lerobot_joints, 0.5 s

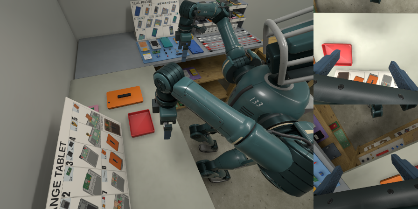R joints 157 57 -127 105 -53 104 -139, 357 -301 1071, 0 0 -100, 0 100 0, 110. L joints 133 22 -113 74 -51 97 -134, 484 124 1068, 0 0 -100, 0 100 0, 110. Torso joints 254. Base. Camera 525 390 1516, -2 -61 -79, -100 5 -1
{"right_j1.pos": 157.5, "right_j2.pos": 56.9, "right_j3.pos": -126.7, "right_j4.pos": 105.1, "right_j5.pos": -52.6, "right_j6.pos": 104.3, "right_j7.pos": -138.6, "right_grip.pos": 100, "left_j1.pos": 133.3, "left_j2.pos": 21.9, "left_j3.pos": -113.0, "left_j4.pos": 74.1, "left_j5.pos": -50.9, "left_j6.pos": 97.3, "left_j7.pos": -133.6, "left_grip.pos": 100, "t1.pos": 253.9, "forward.pos": 0.0, "left.pos": 0.0, "turn_left.pos": 0.0}

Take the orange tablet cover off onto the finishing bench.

{"right_j1.pos": 157.4, "right_j2.pos": 56.9, "right_j3.pos": -126.7, "right_j4.pos": 105.0, "right_j5.pos": -52.6, "right_j6.pos": 104.3, "right_j7.pos": -138.7, "right_grip.pos": 100, "left_j1.pos": 133.3, "left_j2.pos": 21.8, "left_j3.pos": -113.1, "left_j4.pos": 73.9, "left_j5.pos": -50.9, "left_j6.pos": 97.3, "left_j7.pos": -133.6, "left_grip.pos": 100, "t1.pos": 253.9, "forward.pos": 26.9, "left.pos": -53.9, "turn_left.pos": 4.9}
